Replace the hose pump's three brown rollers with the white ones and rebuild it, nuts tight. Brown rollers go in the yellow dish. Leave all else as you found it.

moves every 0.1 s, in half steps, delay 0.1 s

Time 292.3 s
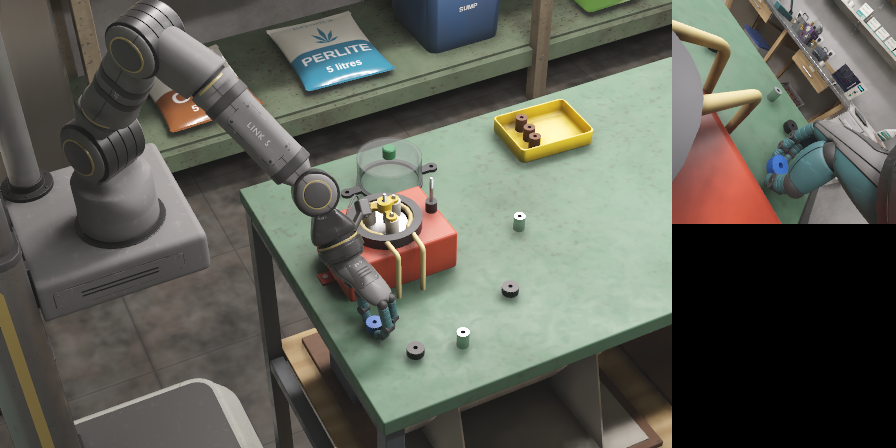C541 R503793530500600500563500423019t513522604i521553605m506553605e428700578

R503430518500492500500
R507408535500490500500
R509396557500486500500
R510392575500486500500
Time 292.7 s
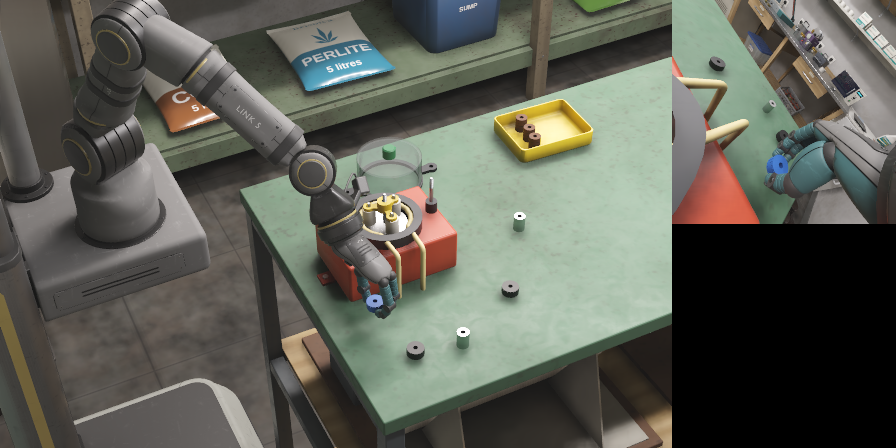C541 R504781534500600500567500426019t513522604i521553605m506553605e422697581

R511398590501486502500
R514404600501486502500
R516412609501484502500
R516422612500484500500
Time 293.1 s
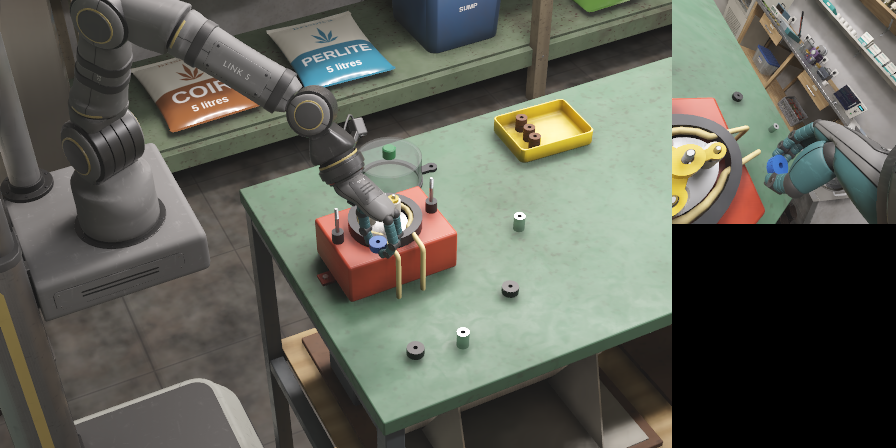C541 R506765549500600500573500431019t513522604i521553605m506553605e415693589

R515440607500482500500
R514462596500482500500
R510488568501484502500
R508510542501488502500
